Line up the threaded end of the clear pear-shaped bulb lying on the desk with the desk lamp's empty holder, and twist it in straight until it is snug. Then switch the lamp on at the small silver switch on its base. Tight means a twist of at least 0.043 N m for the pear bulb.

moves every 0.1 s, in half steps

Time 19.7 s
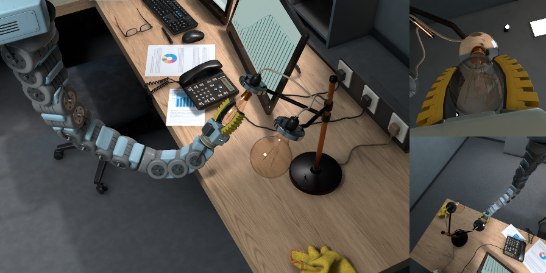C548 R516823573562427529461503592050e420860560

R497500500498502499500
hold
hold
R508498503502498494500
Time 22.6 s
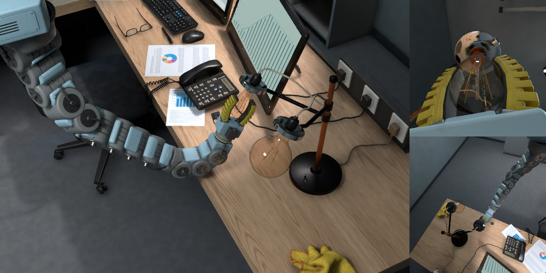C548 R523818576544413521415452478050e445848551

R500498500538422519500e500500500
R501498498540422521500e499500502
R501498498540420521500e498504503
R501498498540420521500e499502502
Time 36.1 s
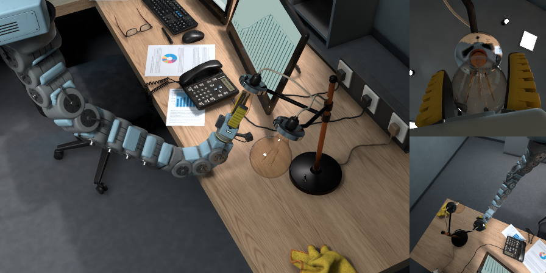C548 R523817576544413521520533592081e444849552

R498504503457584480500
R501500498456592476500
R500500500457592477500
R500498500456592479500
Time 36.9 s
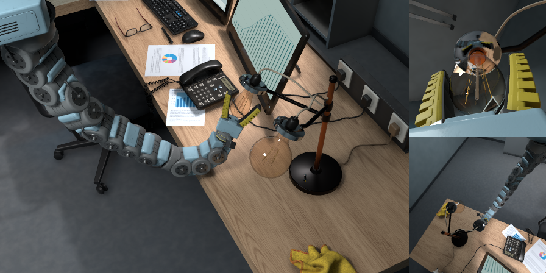C548 R523817576543412521587535466081e442853556

R500502500456592479500
R500500500453592479500
R501498498453592479500
R500500500454592477500
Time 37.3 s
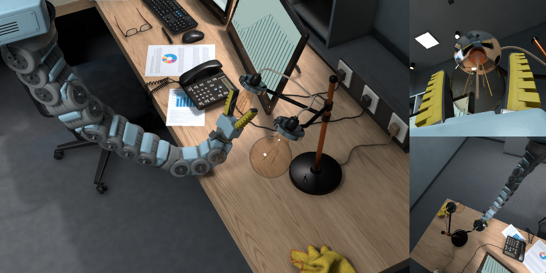C548 R523817576544413522544500410081e441854557

R500500500454592477500
R500498500454592477500
R498500499454592477500
R500500500454592477500
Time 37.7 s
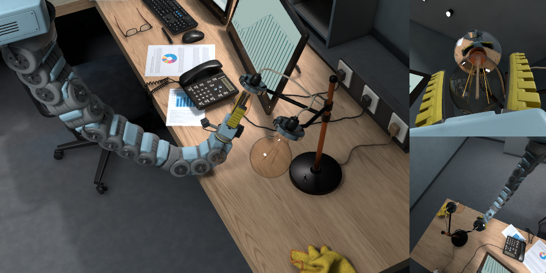C548 R523817576544413521474465410081e441854557

R500500500465570483500
R500500500483532492500
R500500500497508498500
hold
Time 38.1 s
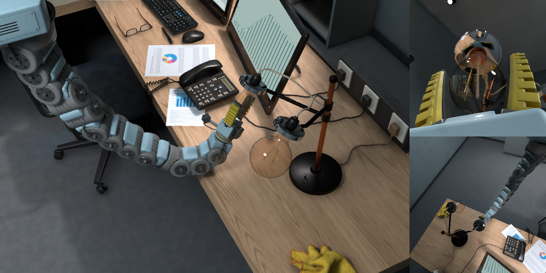C548 R523817576544413521452457423081e441854557

R500498500500500500475
R500500500
hold
hold
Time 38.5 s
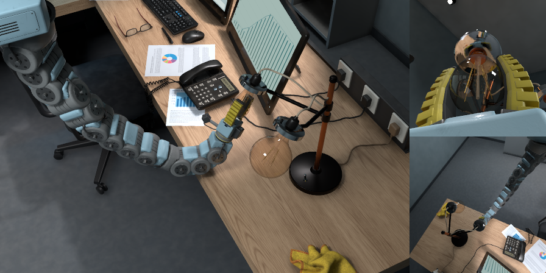C548 R523817576544413521452457423056e441854557

R500500500500498500496
hold
hold
hold
R500500500511480506500
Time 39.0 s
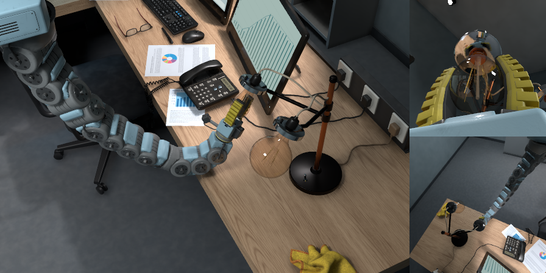C548 R523817576544413521453457423055e441854557

R500500500529444515500
R500500500541420519500
R500500500544414521500
R500500500544412521500
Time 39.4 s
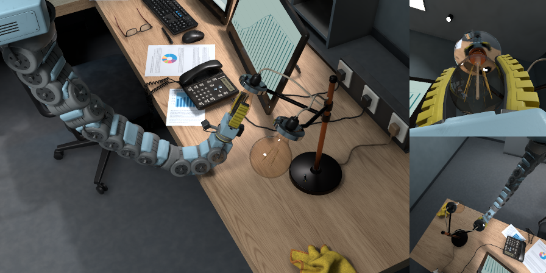C548 R523817576544413521505479402055e441854557

R500500500544412521500
R500500500544412521500e504492495
R500500500544412521500
R501500498544412521500
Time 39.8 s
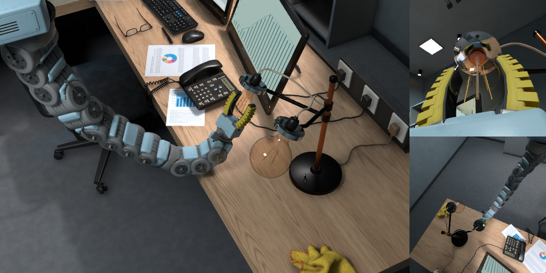C548 R523817576544413521566515427055e441853557

R500500500544412521500
R500500500544412521500
R500500500544412521500
R500500500544412521500
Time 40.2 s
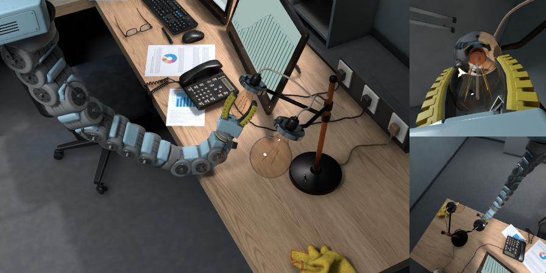C548 R523817576544413521590543493055e442853556

R501500498544412521500
R501500498543412523500
R501500498544412521500e503492492
R501500498543416520500
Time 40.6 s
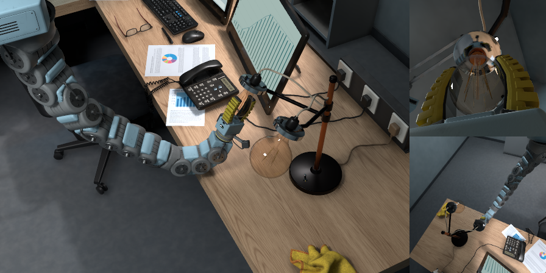C548 R523816576544412521562546563055e442852556

R501502498538424519500
R500502500533434516500
R500500500527442514500
R500500500518458509500
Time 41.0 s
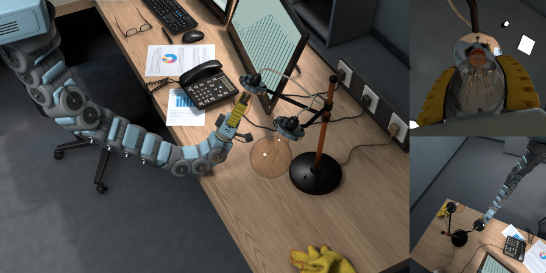C548 R523816576544413521516531594055e443851555

R500500500509480505500
hold
hold
R500500500501500498532
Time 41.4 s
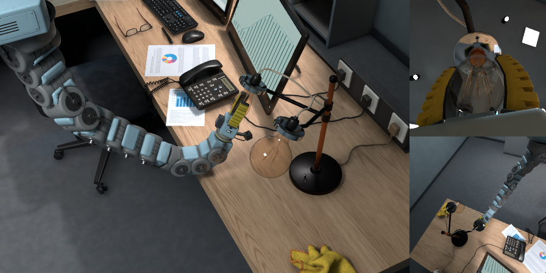C548 R523816576544413521507527596055e443851554

hold
hold
hold
hold
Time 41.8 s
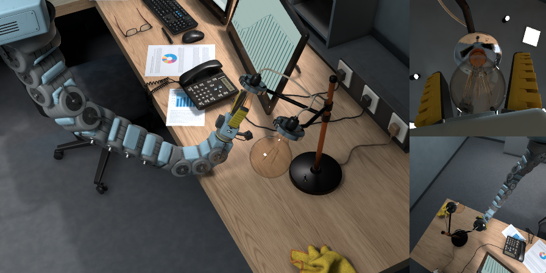C548 R523817576544413521507526596089e443850554

R500500500
Re495506506
hold
R499502502e492512514
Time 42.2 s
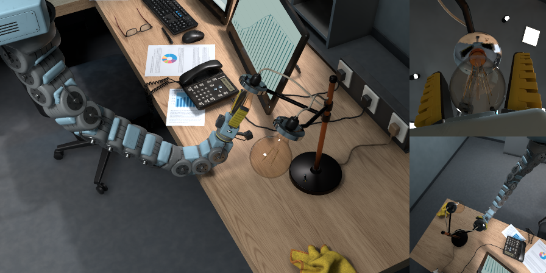C548 R523816576544413521507527596089e443851555

Re493512512
R500498503500500500500
R501500498
Re494508508
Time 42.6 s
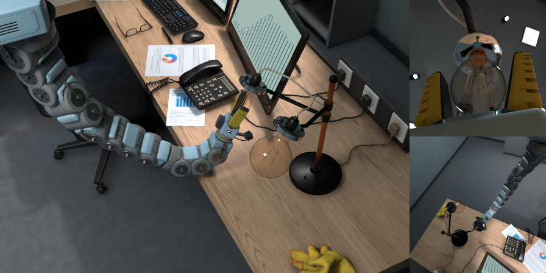C548 R523817576544413521507527596089e442853556

hold
hold
hold
Re496506505
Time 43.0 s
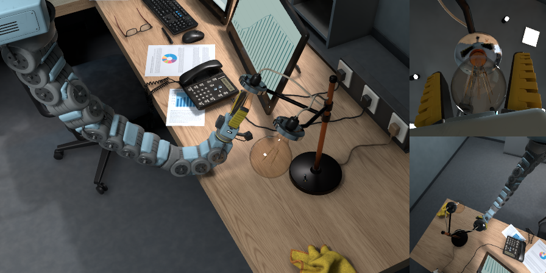C548 R523817576544413521507527596089e441854557

hold
hold
hold
hold
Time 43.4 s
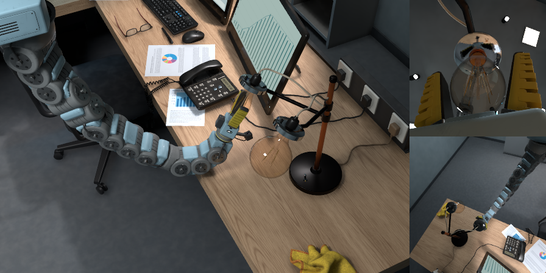C548 R523817576544413521507527596089e441854557

hold
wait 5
Re504494505
Re504490508
hold
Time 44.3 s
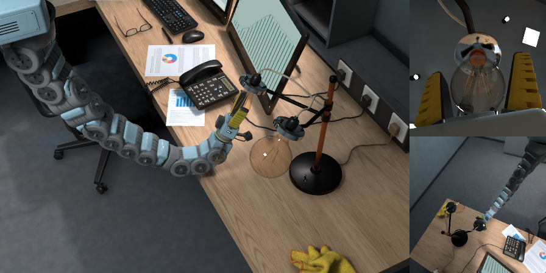C548 R523819576545413521506527596089e440855557

hold
Re516474512
R506468499496502502500
R503476500493502512500e468488473
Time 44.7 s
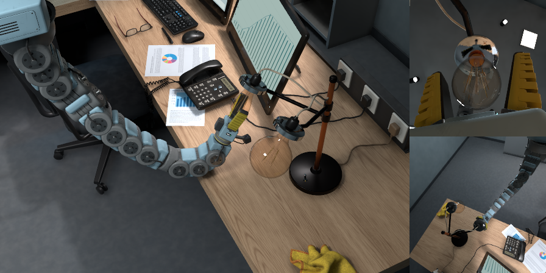C548 R523819576547415523506529596089e440854557

R500490500490500523500e448494452
R499506502487500530500
R494518501486500532500
R488522496484500531500
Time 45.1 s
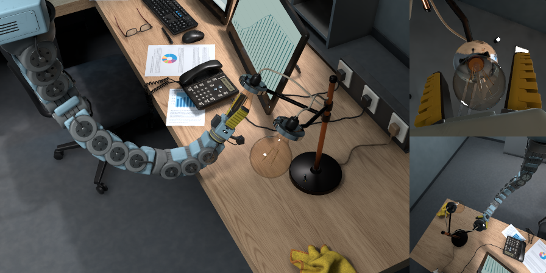C548 R523820576562427529500537593089e429854545

R481522493483500532500
R471526485482500534500
R462526481482498534500
R459528478484498533500
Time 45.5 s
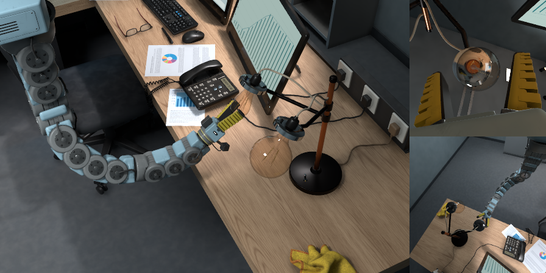C548 R518824573577448537490547588089e414852531

R460530477488500536500
R462530471492502537500
R464530462495502536500e439468451
R469530458499502537500e449466455
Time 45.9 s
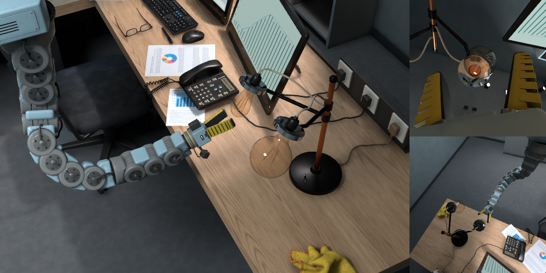C548 R510830567589473537479548585089e399847522

R475534460502504537460e455472470
R491536463503506535460
R506538469505506536460
R528544474505508536460
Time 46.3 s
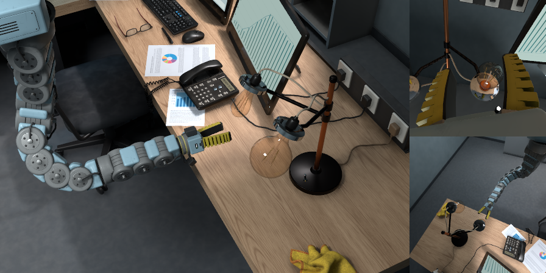C548 R507838559595497532471538588061e392845521

R546548480506508535460
R563552483509510535460e558522552
R573558483509512535500e574520562
R583558484509514535500e587512564
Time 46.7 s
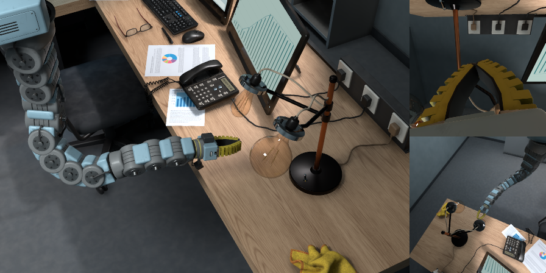C548 R521850555595519526470525592000e404850531

R586558483512516534500e594502562
R586552483513518533500e597492555
R587550482512520530500e600484547
R591546480513520525500e603478549
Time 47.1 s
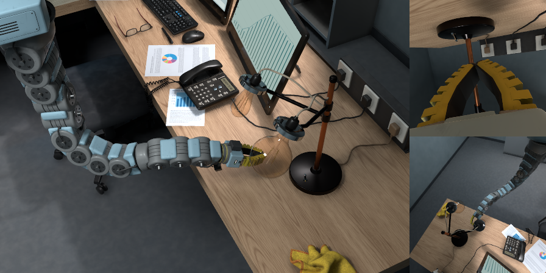C548 R540862552591537518477509597000e425849541

R592542482513520525500e605468553
R563526490508514519500e577472541
R524508498e531486519
Re505496506
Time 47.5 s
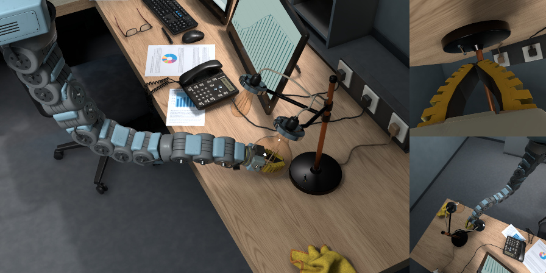C548 R554868550587547513485500599000e441844549

hold
hold
R501500498500500500500
R507504500
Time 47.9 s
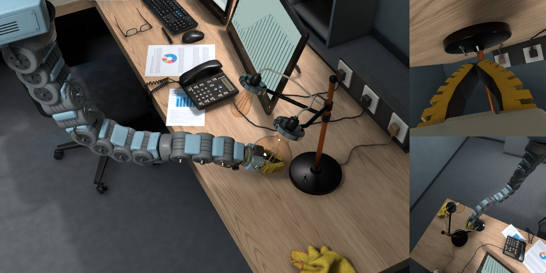C548 R554868550587547513485500599000e441844549

R534516506
R556526513
R561524512
R551526509
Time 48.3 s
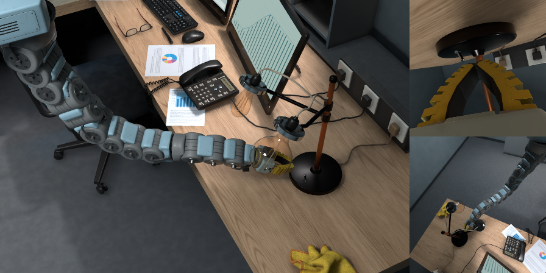C548 R564873552588547513485500599000e450841549

R544522506
R538520504
R532514502
R521514499
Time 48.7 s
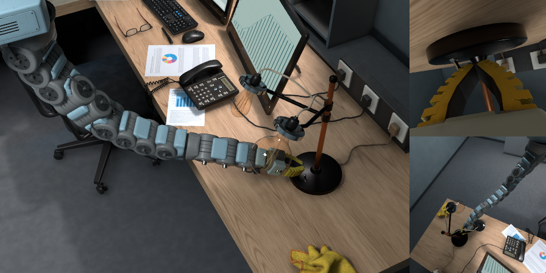C548 R573877552588546513485500599000e460835548

R513506493
R510500487
R505504486
R505504486
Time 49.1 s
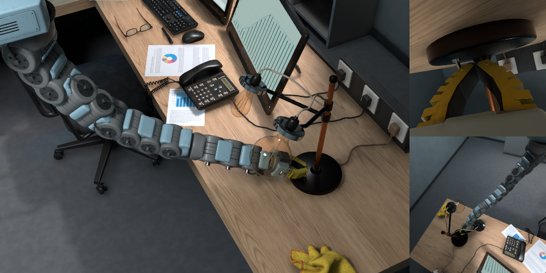C548 R575878550588547513485500599000e464833545

R505502486
R506500489
hold
R504498495
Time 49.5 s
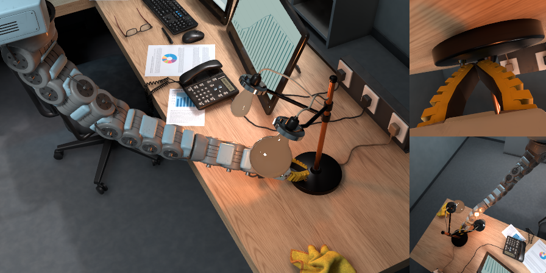C548 R576878548587547513485500599000e465832544

hold
hold
R490488500
R473480502500500500540
R455478506500500500540
